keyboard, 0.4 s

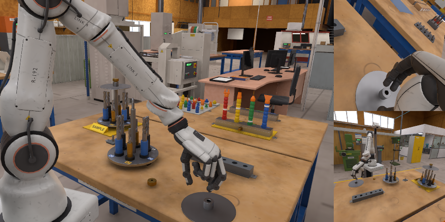R 122 458 768, -2 100 0, 95 2 -32, 48, tips 21 32 176, 34 101 178, 9 101 178, -14 57 94, -30 56 85. Base. Camera 539, 1 28 96, 100 -3 0

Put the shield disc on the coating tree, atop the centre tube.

> d23 f23 s24 x1
